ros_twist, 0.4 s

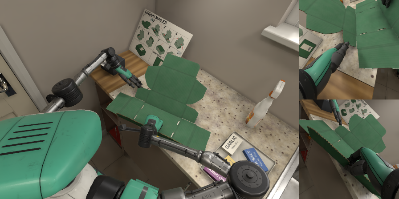R 421 -106 956, 18 2 -98, 98 12 18, 0, tips 18 41 124, 23 55 126, 4 51 124, -12 48 121, -28 49 110. L 642 144 926, -23 3 -97, -30 95 10, 28, tips 55 -104 74, 27 -143 97, 5 -150 106, -18 -145 97, -40 -123 85. Base. Camera -21 -240 1708, 62 20 -76, 37 -93 5

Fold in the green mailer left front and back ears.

right_twist: {linear: {x: 0.001, y: 0.000, z: 0.000}, angular: {x: 0.00, y: 0.00, z: 0.00}}
right_gripper: {position: 0.000}
right_thumb: {thumb_x: 0.000, thumb_y: 0.000, thumb_z: 0.000}
right_index: {index_x: 0.000, index_y: 0.000, index_z: 0.000}
right_middle: {middle_x: 0.000, middle_y: 0.000, middle_z: 0.000}
right_ring: {ring_x: 0.000, ring_y: 0.000, ring_z: 0.000}
right_little: {little_x: 0.000, little_y: 0.000, little_z: 0.000}
left_twist: {linear: {x: -0.059, y: -0.036, z: 0.013}, angular: {x: 0.08, y: -0.07, z: -0.05}}
left_gripper: {position: 0.028}
left_thumb: {thumb_x: 0.000, thumb_y: 0.000, thumb_z: 0.000}
left_index: {index_x: 0.000, index_y: 0.000, index_z: 0.000}
left_middle: {middle_x: 0.000, middle_y: -0.005, middle_z: -0.005}
left_ring: {ring_x: 0.000, ring_y: 0.000, ring_z: 0.000}
left_little: {little_x: 0.000, little_y: 0.000, little_z: 0.000}
cmd_vel: {linear: {x: 0.000, y: 0.000}, angular: {z: 0.000}}
